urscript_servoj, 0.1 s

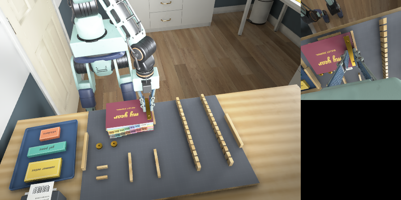R joints -9 39 23 111 -25 35 49, 437 208 99, -1 0 -100, 3 100 0, 17. Torso joints 396. Base. Camera 1020 153 745, -69 8 -72, 16 99 -5
servoj([-0.1520, 0.6890, 0.3954, 1.9303, -0.4304, 0.6169, 0.8584])
rq_move(224)
set_torso([0.396])
set_base([0.000, 0.000, 0.0000])

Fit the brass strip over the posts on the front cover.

rq_move(205)
